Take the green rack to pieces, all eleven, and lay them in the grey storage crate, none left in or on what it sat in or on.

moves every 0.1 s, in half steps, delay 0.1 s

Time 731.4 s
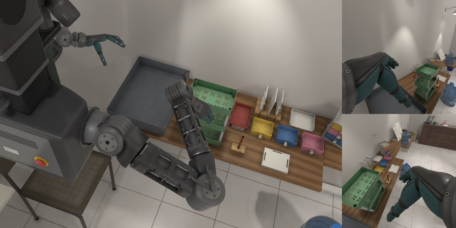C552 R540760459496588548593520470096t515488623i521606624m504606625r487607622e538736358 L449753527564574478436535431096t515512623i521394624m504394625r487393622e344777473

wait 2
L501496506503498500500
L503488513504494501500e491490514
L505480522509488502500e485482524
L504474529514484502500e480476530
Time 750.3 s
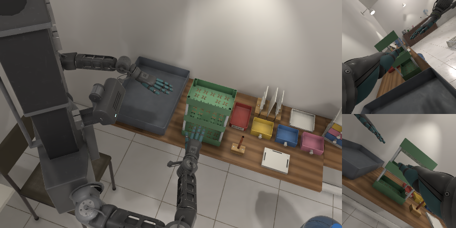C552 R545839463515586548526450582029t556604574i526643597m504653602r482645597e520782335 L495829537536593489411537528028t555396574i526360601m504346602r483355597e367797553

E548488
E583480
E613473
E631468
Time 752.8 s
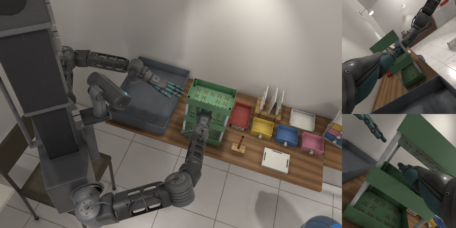C552 R561838506515587548527450582029t556604574i526643597m504653602r482645597e523778380 L512829531536593488412538529028t555396574i526360601m504346602r483355597e382792557

R522510562 L582512472499500493500
R512524533 L578514471497500491500
R504536513 L574514472497500491500e572490496
R501540501503502500500 L569512477499500493500e567490493
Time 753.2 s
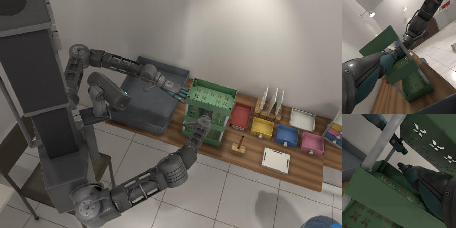C552 R565842518516587547527450582029t556604574i526643597m504654602r482645597e516780399 L529832525540591486414542529028t555396574i526360601m504346602r483355597e400790559

R500540500 L564508479499500493500e561488491
R501532499 L548508483499500493500
R499526499r500499501 L534502489
R496526499 L517504494
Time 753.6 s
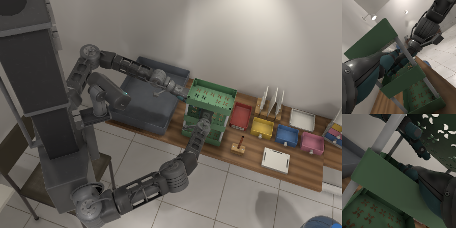C552 R565847518516586548528449581031t556604574i527645594m504654601r483645597e518788398 L542834521544589485416546528028t555396574i526359601m504346602r483355597e413787557

Ri500497504m500499501
R496524499500498503500
Ri500496505m500498502
Ri500495506
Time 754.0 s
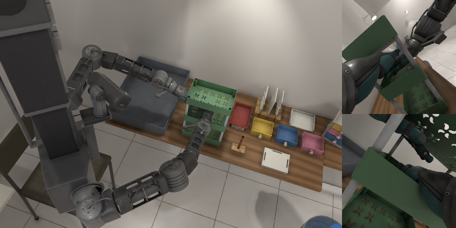C552 R565847518516586548528449582031t556604574i527647593m504654601r483645596e518787398 L543834521544588485416547528028t555396574i526359601m504346602r483355597e416787556

Ri500494507
hold
Ri499494507m500499502r499499502 L496500499
Ri499494507r499499503 L494500497
Ri499493508
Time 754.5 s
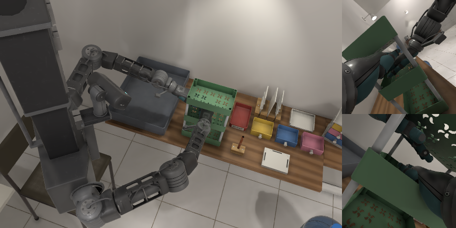C552 R565847518516586548528449581031t556604574i527645595m504655601r482646596e518787398 L543834521544588485416547528028t555396574i526360601m504346602r483355597e415787556

Rm501497503r500498503
R496526499
Ri500493507r500496505
R496530499499500501500
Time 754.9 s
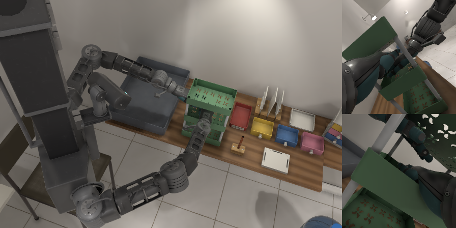C552 R565847518516586549528448581029t556604574i527644596m505653603r482647595e518788397 L543834520544588485416547528028t555396574i526359601m504346602r483355597e415787556

R494538497i500494507r500495505 L497498500
R493546496497500500500m499500500r501495506 L497492500
R492552497499498499500i499493507r500496504 L496488499e501490499
R492556497i499492509r500497503 L494488497499500499500e501490499
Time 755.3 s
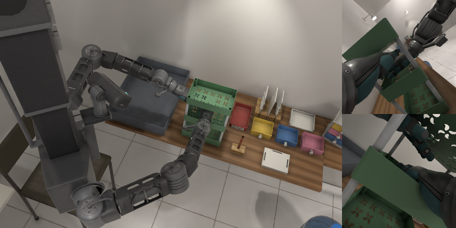C552 R566847518518585549527448581030t556604574i527645595m505653602r482646596e519789397 L543833521544589485416546528028t555396574i526359601m504346602r483355597e415787556

Rm500499500 L496484496
Rm500499501 L496482499
Ri499490511
Ri499489512m500498502 L497482500
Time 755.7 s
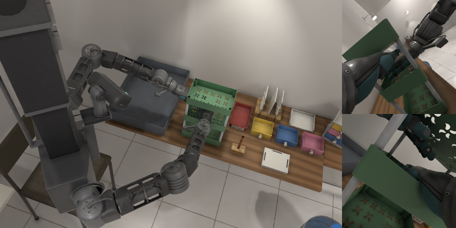C552 R566848517518586548527449582031t556604574i527647593m504654601r482646596e519789396 L543832520544588484416547528028t555396574i526359601m504346602r483355597e415786556

Ri499489513m500498502r500496505
Ri500488513m500498503
Rm500498503r500495505 L499482499
R490556501i499486515r500495506 L501480499
R489558500501500501500m500498503r500495506 L503478497
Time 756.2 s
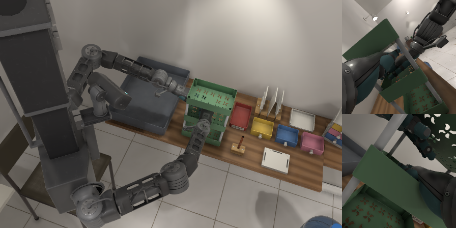C552 R566848517518586548527448581031t556604574i527646594m504654601r482645597e519789396 L544832520545588484417548528028t555396574i526359601m504346602r483355597e416786556

R487560501i500486514 L504476496
L504474496
R484562501i500485515 L504472496
L501470496
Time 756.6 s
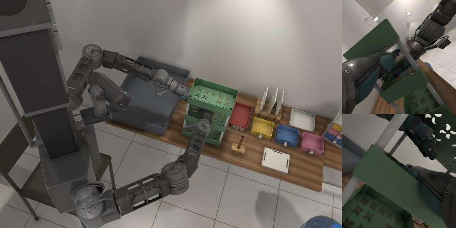C552 R566847517518585549528448581031t556604574i526645595m504655600r482646596e519789396 L545831520546587484417549527028t555396574i526359601m504346602r483355597e417786556

Ri500485515m501496504 L501468496
hold
Rm501496504
Ri501484516r501495505 L497474497
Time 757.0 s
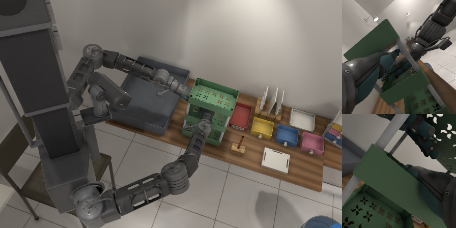C552 R567847517518585549528448581030t556604574i526645594m504654601r482646596e519789396 L546830520546587483417549527028t555396574i526359601m504346602r483355597e417786556

Ri501483516
Ri501483517r501494506
Ri501482517 L496480499
L494488500
L496502501
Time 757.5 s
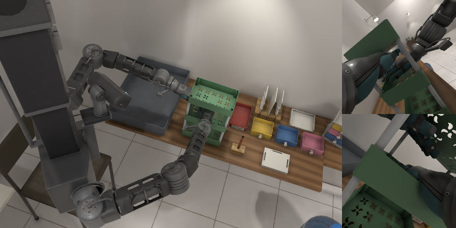C552 R566847517518585549528448581030t556604574i527645595m504653602r482644598e519789396 L546830520546587483417549527028t555396574i526359601m504346602r483355597e417786556

Ri501482517m501498503r501495506 L496516501504502504500
L510522496503502503500
R487560498500498503500i500482517r501495505 L531528486500502503500
R486558497500498506500 L548532475499502501500e562506481
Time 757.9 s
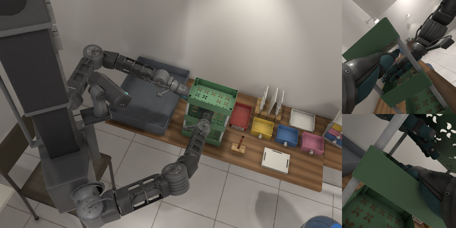C552 R566847518519585549528447580029t556604574i527644596m505653602r483644598e520791395 L547831520548586484418551528028t555396574i526359601m504346602r483355597e418788556

R487558496500498508500m500499502r500496504 L561524471499500496500e568502475
R487558496500498508500r500496505 L561514471497500491500e562510475
R489558497499498507500m500499501 L553508471494500489500e551520478
R490556496499498507500r500497504 L541502473496500487500e537528483
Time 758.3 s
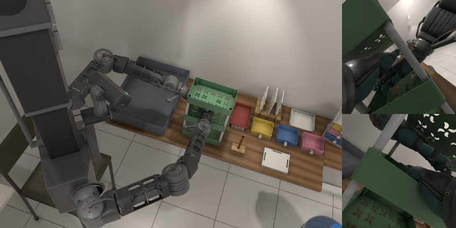C552 R566847518516585551530447579030t556604574i528643597m505654601r483644598e519791396 L563835514552583481421555528028t555396574i526359601m504346602r483355597e434791550

Ri499483515 L530498476496500484500
Rm499499501r499496504 L520492483496498484500
Ri498484514m499498501r499496504 L511492489496498487500
L504488493496500490500
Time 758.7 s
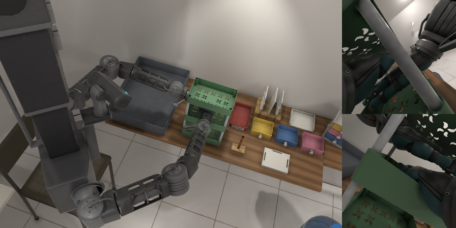C552 R566847518516585551530447579029t556604574i528642598m505653602r483645597e519791395 L570833511560578479427563526028t555396574i526359601m504346602r483355597e437797548

Rr499496504 L500494494497500494500
Ri498485513m500498502 L501494496497500494500m500503503
L503492494497500494500
Rm500499502 L503490494499500496500r499499498
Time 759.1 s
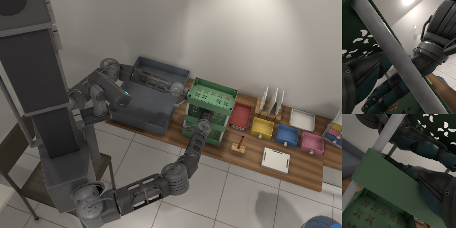C552 R566847518516585550530447579028t556604574i527643598m504651603r483645597e519790396 L572831510564573478431568524027t555396574i526359601m504349605r483356599e437802548

L501488496499500496500m500498497r499498498
Rm500500501 L504484496500500494500r499497497
Rm500501500 L506480494500500494500m501496495r499497496
Ri498485514 L506476494499500493500m501493493
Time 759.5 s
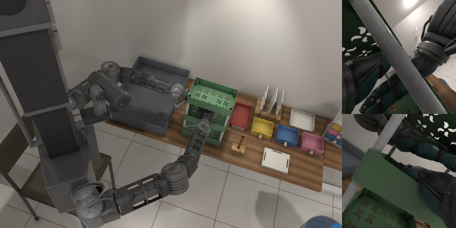C552 R566847518515585550530447580029t556604574i527642597m504653602r483645597e519790396 L573831509566572477432570523024t555396574i526359601m504354610r482356599e438806547

Rm500500499r499496505 L507474496499500493500m501492491
Rm500499501 L509470494499500493500m501491490r499495495
Ri499486514m500498503 L509466494m501491490r499495494
Rm500497504 L510464496500500494500m500489487r499495493
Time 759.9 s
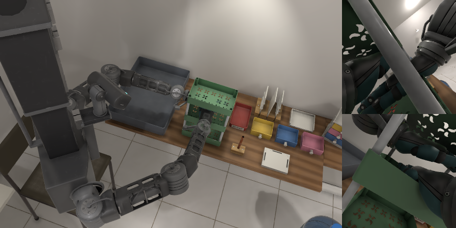C552 R566847518515585551530447580030t556604574i526643597m504656599r482646597e519790396 L574831509568569476434572522024t555396574i526359601m504354610r483358600e438810546

L510462496500500492500m500489487
Ri499485514m501497503 Lm500488485
R490556499499498504500 Lm500486483r500494492
Rm501498502 Lm500485482
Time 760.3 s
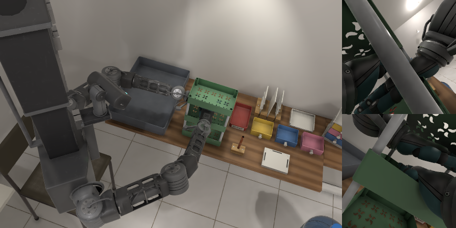C552 R566847518515585551530447580030t556604574i527644596m504655600r482646597e519790396 L575831508569568475435573521024t555396574i526359601m505355611r482358601e439812545

Rm501497502 Lm500484480r500494491
Lm500484480r500494491
Lm500485480r501494490
Rm500497502r500494506 L503460497m500485479r501494490
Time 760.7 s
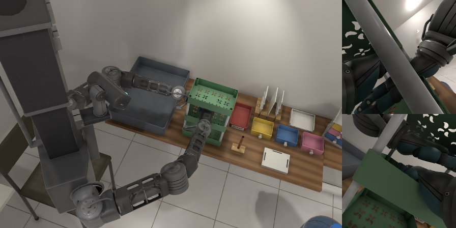C552 R566847518515585551530447580028t556604574i527644597m505652603r482646596e519790396 L575831508568569475435573521025t555396574i526359601m504352608r482357600e439811545

Rm500498502 L506456497501500490500m500485478r501494490
Rr500494507 L506450497500500489500m500484477r500494490
Rm500500501 L506448497m500483476r500494489
R489556500r501494507 Lm500483476r500493488
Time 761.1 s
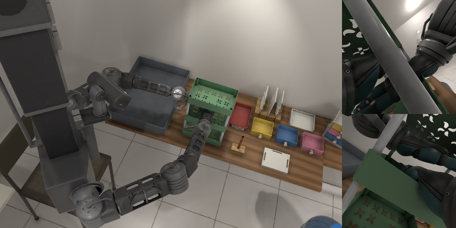C552 R566847518515585550530448580028t556604574i526644596m504651603r482646596e519789396 L575831508569568475435573521025t555396574i526359601m504352607r483355598e439813545

Ri500485514r501494507 L504448499501500490500m500483475r500492486
Rm500498502 L503450500m500484475r499492486
Rr501493507 Lr499491485
Lm500485476r499490484
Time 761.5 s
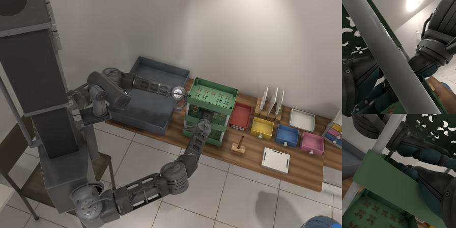C552 R566847518515585550530448580028t556604574i527643597m504652603r482647596e519789396 L576831508569568474435573521027t555396574i526359601m504348602r483356595e439813545

Rm500499502r500492508 L503448500m501485476r500493492
Lm501485476r500494493
Rr500492508 L504446501m501486477
Rm500500501 L503446500502500487500m500487479r500495493
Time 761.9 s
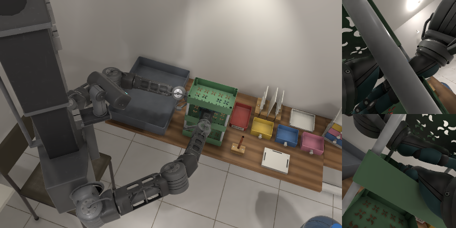C552 R566847518515585550530448580029t556604574i527643597m504653602r482645597e519789396 L576831508568568474435573521028t555396574i526359600m504346601r482355595e440813545

Rr501492508 Lm500487479r500494493
Rr500493508 L501450499
hold
Rm500496504 Lr500495493
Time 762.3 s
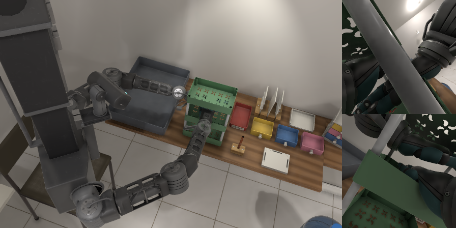C552 R566847518515585550530447580030t556604574i527643597m505656600r482645597e519789396 L576830508569568474435573521028t555396574i526359600m504347603r482355596e440813544

Lm500486477r500494492
Rm500497503 L501452499500498486500r500494492
L497470497500500489500m500489481r500499500
L499468496497500489500m500489480
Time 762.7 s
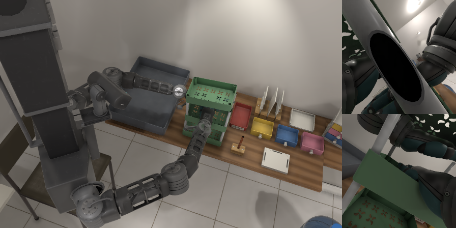C552 R566847518515585551530447579029t556604574i526643597m504653602r482645597e519790396 L577827508571566475437575521030t555396574i526359600m505343598r482350590e440812544

Ri500486513 Lm500489482r500501501
Lr499498497
Rm500499501 Lr499498497
Rr501492508 Lm499489481r499500500
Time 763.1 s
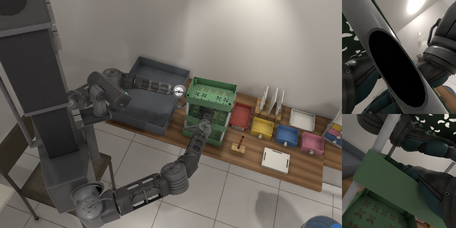C552 R566847518515585551530447579029t556604574i526643597m504653602r482645597e519790396 L577826508571565474438576521029t555396574i526359600m505344599r482351593e440814544

L494476497500500492500m499490483
L490480499501498496500m499491484r500503504
L487486498501498501500m499491485r501503504
Rr501493508 L482492498503500506500m499493488
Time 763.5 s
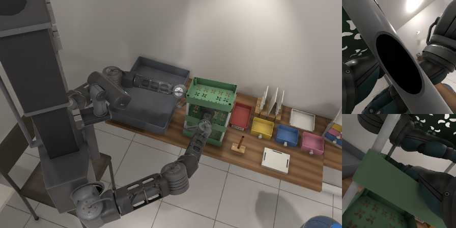C552 R566847517515585551530447579029t556604574i527643597m505653602r483644598e519790396 L576827508569568476436573522030t555396574i526359600m504342595r482353596e440809545

L480500500504500510500m499495492
Ri499487512m499500501r500493508 L479508504507498516500r500501501
L473514510508498520500m502497496
R489558497497498503500 L467516515511498523500m502499498
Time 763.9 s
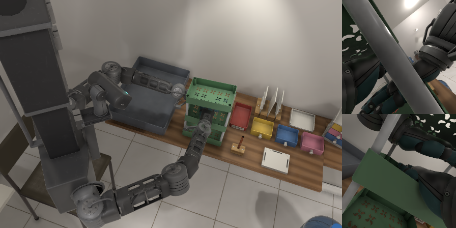C552 R566847518515585551529447579029t556604574i528642598m504655601r483645597e519791396 L573830508564573476431568523032t555396574i526359600m503338589r482355597e438802547

R492560497496498501500m500497503r499493507 L457514522510498524500m501503506
R492560497494500500500m500496504 L445510529510498524500m500507511
R492560497494500500500 L430508532510500524500m500507511
R492562497496498501500i498487512m500499501 L426506531507500521500
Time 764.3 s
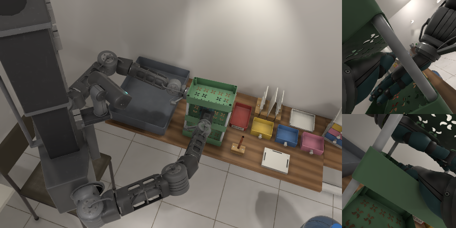C552 R567847518518585550528447580029t556604574i528643597m504653602r483644598e519791396 L564832513555581481423558526030t555396574i526359600m504343597r482355597e435790549

R490562496496498501500 L421506525506500517500m500503503
Rr499494506 L419502523504500513500m500500499
Ri498487513 L433498518504500510500m500500499
Rm500499501r499495506 L456494510501500507500m500500501
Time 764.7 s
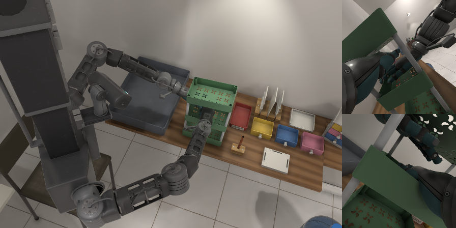C552 R567848518518585549528447580029t556604574i527643596m504653602r483644598e519791396 L548832520547587484417549527028t555396574i526359600m504346601r482355597e422779553

L476490501m500501501
L486492500
L490492499
Rr499493507 L490488499
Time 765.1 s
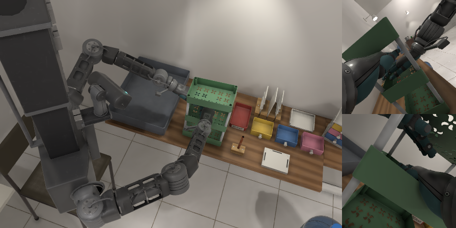C552 R567848518518585549528448581030t556604574i527644595m504653602r482646596e519790396 L544831521544588485416547528028t555396574i526359600m504347602r482355597e417776554

Ri499485515 L489484500
L487480501
R492560497 L487476501
L489472503
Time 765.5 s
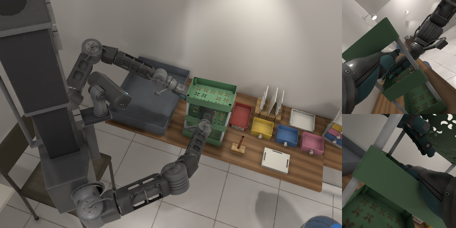C552 R567848517518585549528448581030t556604574i527645595m504654602r482645597e519790396 L543831521543589484416546528028t555396574i526359600m504347602r482355597e417776554

Ri498484516 L491470503501500496500
L491466503
hold
Ri499484516
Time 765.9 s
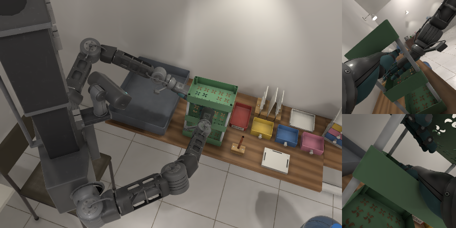C552 R567848518518585549527447581030t556604574i527645595m504653602r482644598e519790396 L542827521544588484416547528028t555396574i526359600m504347602r482355597e415775554

Lm500501501
hold
Lm500501501
Rr499495505 L496502499m500499500
Ri499483516 L496510499
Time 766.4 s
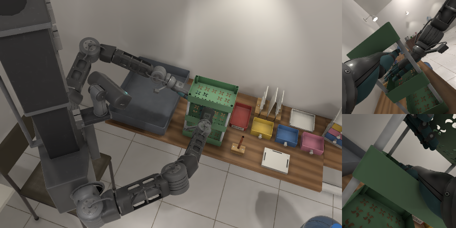C552 R567848518518585549528447580030t556604574i527645595m504653602r482644598e519790396 L542827522544588485416547528027t555396574i526359600m504348603r482355597e415774554

L489520500
Rr500495505 L479528501500500503500
Ri499482516 L456522510501500507500
R487560496r500496505 L429506519503500509500m500500499
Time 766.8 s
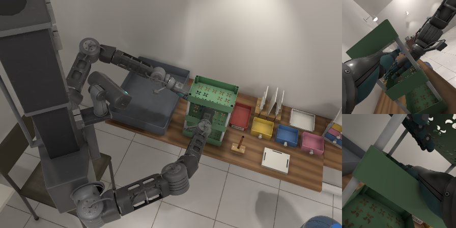C552 R567848518518585550528447580029t556604574i527644596m504653602r482644598e519791396 L541829522545588485416547528028t555396574i526359600m504347603r482355597e414776555

R486560494499500504500r499497504 L409496525503500509500
R484560496r499496505 L404494525503500509500
R484560496r499496505 L409490522501500510500e409538508
R483558494499498501500i498483515m500500501 L418482519500500508500e417560506
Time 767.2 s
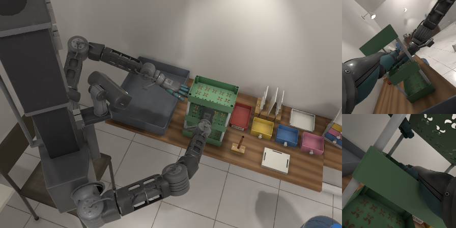C552 R567847518518585550528447580029t556604574i527643597m504653602r482645597e520791395 L522828529540591487414541529028t555396574i526359600m504347602r482355597e393779557

Rr500495505 L438466516501500507500e438550502
Rr500493507 L459448510e465524498
Rm500497503r500494506 L476448501
Rm500496505r500496504 L486460497
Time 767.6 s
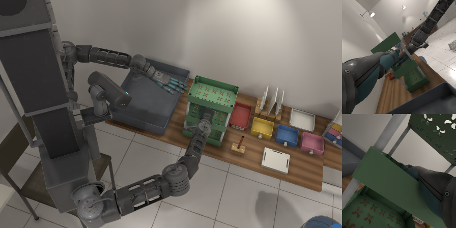C552 R567847518518585550528447580030t556604574i526643597m504655600r482644598e520791395 L512819533537592488413538530028t555396574i526359600m504347602r482355597e383786557

Ri499484514m500497503 L490478496
Rm500498501r500497503
Ri500484514m501495505
Rm501494506
